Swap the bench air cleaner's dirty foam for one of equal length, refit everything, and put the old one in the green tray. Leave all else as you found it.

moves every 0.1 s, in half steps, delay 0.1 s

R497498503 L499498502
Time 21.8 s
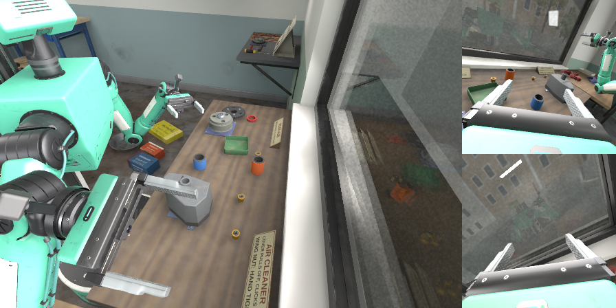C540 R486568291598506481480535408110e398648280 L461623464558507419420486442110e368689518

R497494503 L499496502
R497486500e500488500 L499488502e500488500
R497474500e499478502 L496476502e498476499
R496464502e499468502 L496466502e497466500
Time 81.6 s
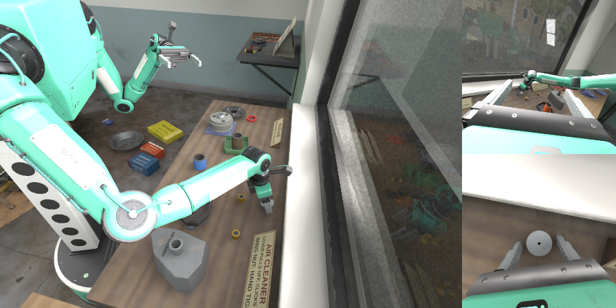C540 R535666385528596504514500401073e448604323 L460573464558507419420486442110e367639518

hold
hold
R498502496
R498486496500502500496
R493466496
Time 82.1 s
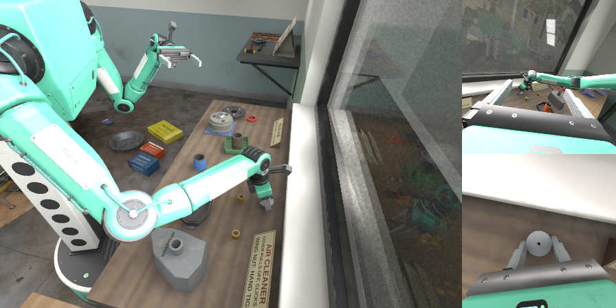C540 R535666386528596505515500401051e448605324 L461573464558507419420486442110e368639518

R471438497500500500500
R441422495
R418426491500498500500
R404436489
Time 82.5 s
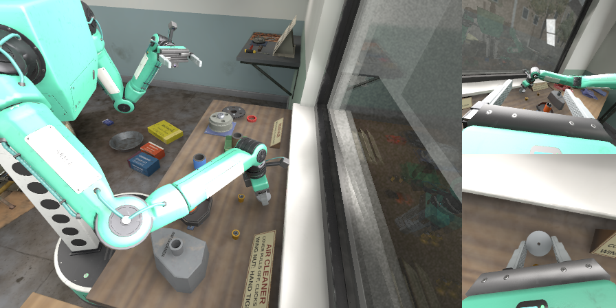C540 R529655384529596504514500401051e446602317 L461573464558507419420486442110e368639518

R397448488
R393456490
R390464490
R388468489499498502500
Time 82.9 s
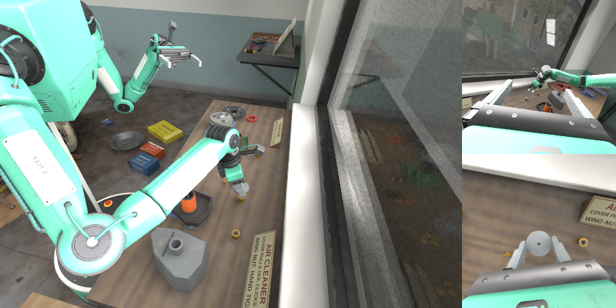C540 R508644382529596504515500401051e438599304 L461573464558507419420486442110e368639518

R387474488
R387480488
R387488488
R391496489
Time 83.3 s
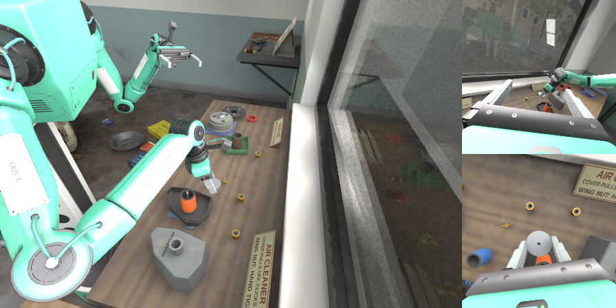C540 R485638379529596504516500401051e429596294 L461573464558507419420486442110e368639518

R420508492
R451516495
R477512499
R492504501
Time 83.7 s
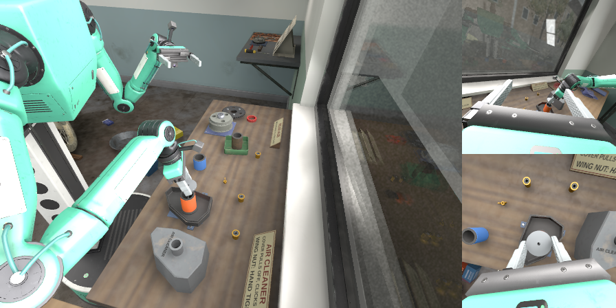C540 R468640377529596504516500401051e421595288 L460573464558507419420486442110e368639518

hold
R497498500500498500500
hold
hold
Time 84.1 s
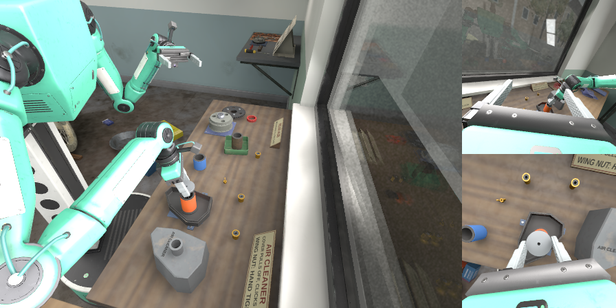C540 R467640377528596504516500401051e421595288 L461573464558507419420486442110e368639518

R499510502
R500522500
R497528500
R497526500
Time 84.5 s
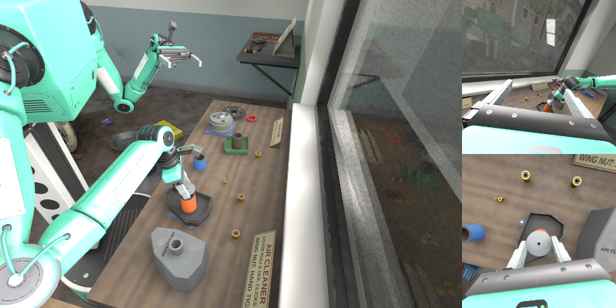C540 R467644377528596504516500401051e420596288 L461573464558507419420486442110e368639518

R497522500
R497518500
R499512502
hold
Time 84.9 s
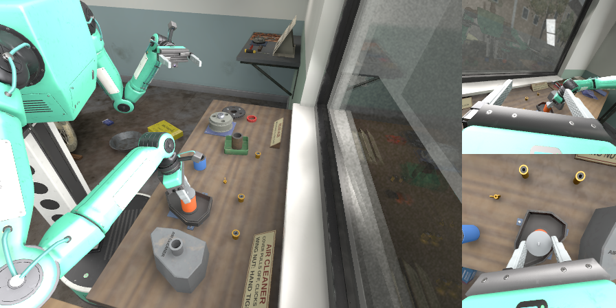C540 R467648377528596505516500401051e418597288 L461573464558507419420486442110e368639518

hold
hold
R497500500500500500516
hold
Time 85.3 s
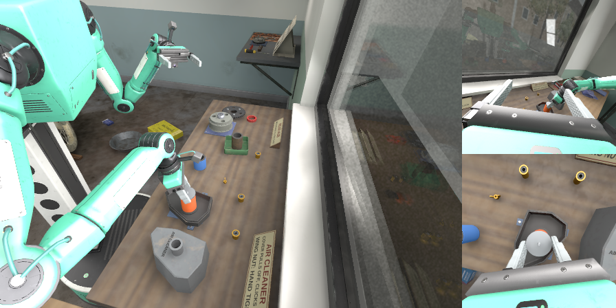C540 R467648377528596504516500401051e418598288 L461573464558507419420486442110e368639518

R500500500
hold
R499494502
R499484502
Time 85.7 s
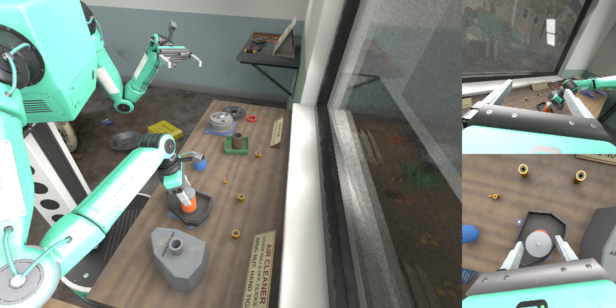C540 R467649377528596504516500401067e418598288 L461573464558507419420486442110e368639518

R500474503
R511468515499502504500
R525470532499502510500
R544482550498502512500
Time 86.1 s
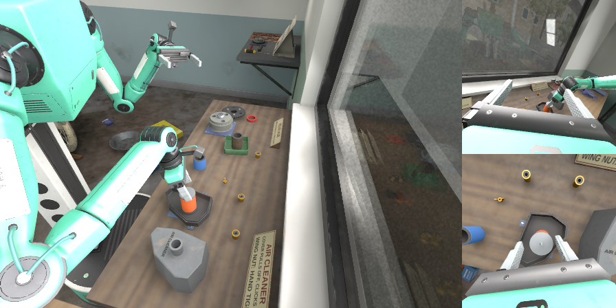C540 R469644379526596504516500401067e421598289 L460573464558507419420486442110e368639518

R556494564498502514500
R562506569498502514500
R562514569498502514500
R559522569497502516500
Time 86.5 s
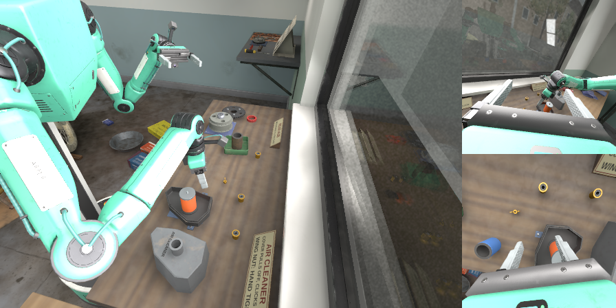C540 R482644393516599503514500401067e434604305 L461573464558507419420486442110e368639518

R556528566497502516500
R553536561498502514500
R545542552498504512500
R528538532499502507500
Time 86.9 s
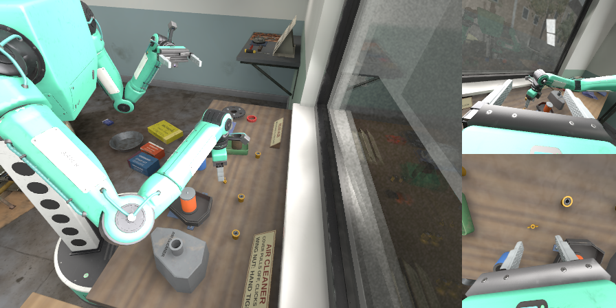C540 R494651406503600500513500401067e445608324 L461573464558507419420486442110e368639518

R511530515499500504500
R503516503502500501500
hold
hold
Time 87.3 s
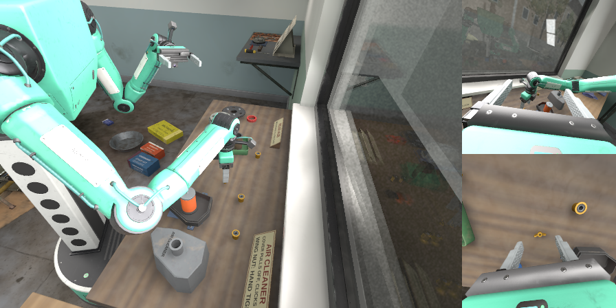C540 R497656410500600500512500401067e447609331 L461573464558507419420486442110e367639518

hold
R497520497500502500478
R497540497500504500500
R497548497
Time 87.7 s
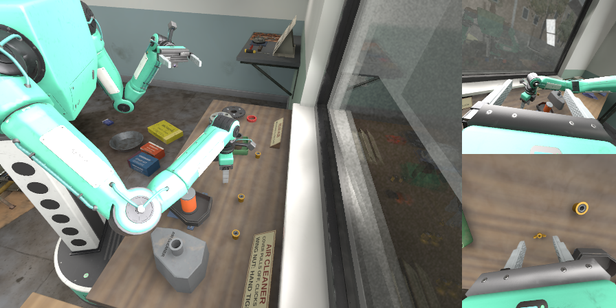C540 R497659409500600500511500401047e447610331 L461573464558507419420486442110e367639518

R497542497
R497526500
hold
hold
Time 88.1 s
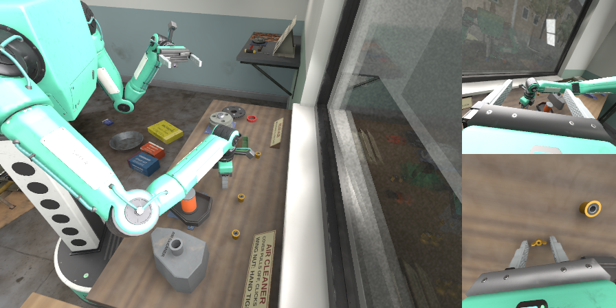C540 R497667409500600500510500401045e445612331 L461573464558507419420486442110e368639518

hold
R500498500500500500481
hold
hold
R497498500
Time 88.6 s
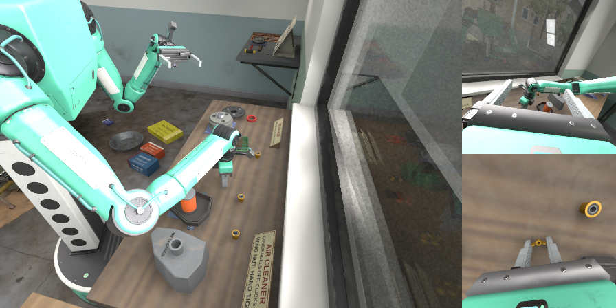C540 R497667409500600500510500401031e445612331 L461573464558507419420486442110e368639518

R497496500
R498484499500498500494
R495468496500492500500
R486452486500480500500
R477442475500470500500
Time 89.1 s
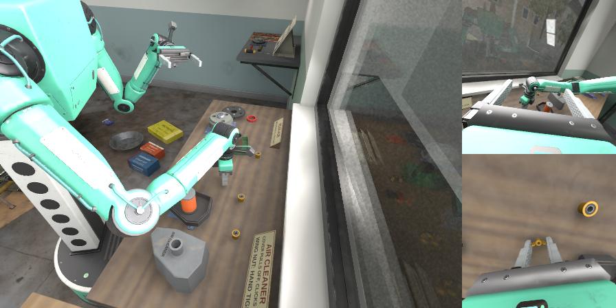C540 R497665409500600500512500401030e446611331 L461573464558507419420486442110e368639518

R467440464500466500500
R460446458500466500500
R457452455500466500500
R455456454499466502500
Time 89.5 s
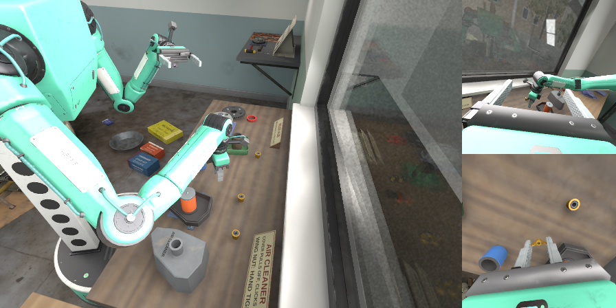C540 R490652402501600500536500407030e445606320 L461573464558507419420486442110e367639518

R454460453500464503500
R451464450502464501500
R449468449500466500500
R450472447499466502500
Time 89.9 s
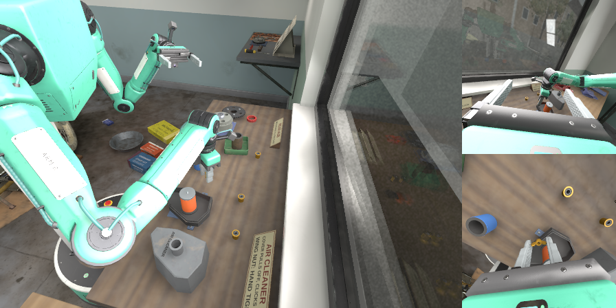C540 R480643392501600501559500419030e441599307 L461573464558507419420486442110e368639518

R449478446499466502500
R451486450502466501500
R461500462502474501500
R477510478500482500500
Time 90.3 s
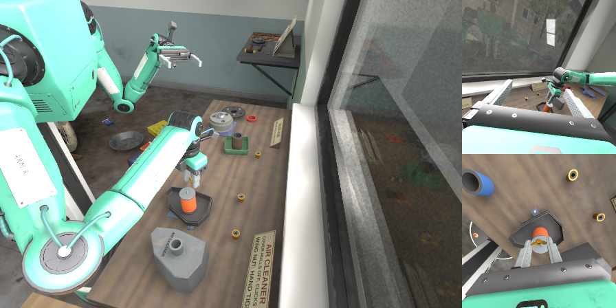C540 R470639380500600500578500437030e434592294 L461573464558507419420486442110e368639518

R489510491
hold
hold
R497498500500500500500
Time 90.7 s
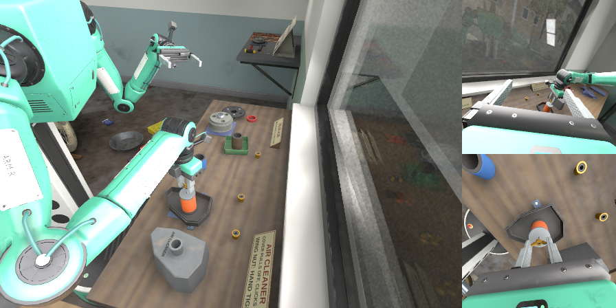C540 R467641377500600500583500444030e431590291 L461573464558507419420486442110e368639518

R497500500
R498510499
R501520498
R500522500
R499516502500506500500
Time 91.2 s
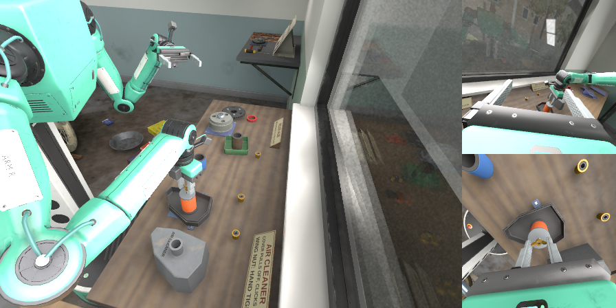C540 R467643377500600501583500444030e431591291 L461573464558507419420486442110e368639518

R497510500500544500500
R497510500499586502500
R496508499499608502500
R497504500498604499500
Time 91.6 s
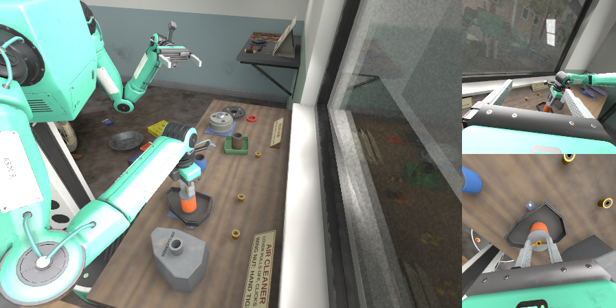C540 R467645377500600501561500421030e429593292 L461573464558507419420486442110e367639518

R497500500498568499500
R500494500
R499492502
hold
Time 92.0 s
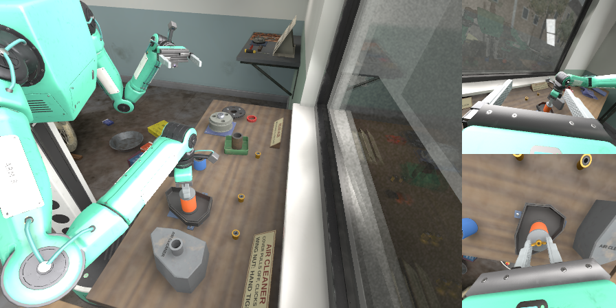C540 R467645377500600500516500401030e427597293 L461573464558507419420486442110e368639518

hold
hold
R498504499
R498508499500508500500
R499506502500546500500
